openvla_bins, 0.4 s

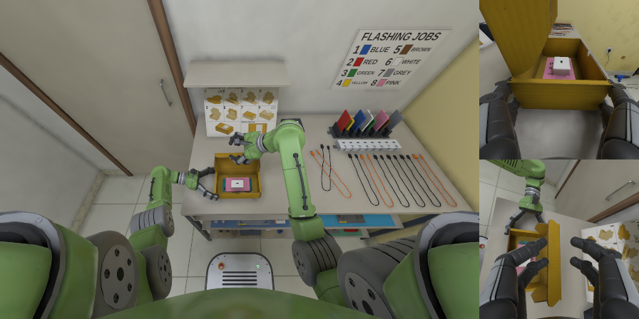R -16 -37 655, -58 9 81, -2 -99 10, 35, tips 18 -26 146, 18 26 146, -18 26 146, -18 -26 146. L -113 117 838, 94 17 30, 2 83 -56, 126, tips 18 75 144, 18 -73 146, -18 -72 147, -18 75 146. Base. Head 0 56. Camera 798, 0 -56 -83

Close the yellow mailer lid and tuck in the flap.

127 110 151 49 144 122 71 128 128 128 128 128 128 128 128 128 128 128 128 128 128 128 128 128 128 236 128 128 128 128 128 128 128 128 128 128 128 128 128 128 128 128 128
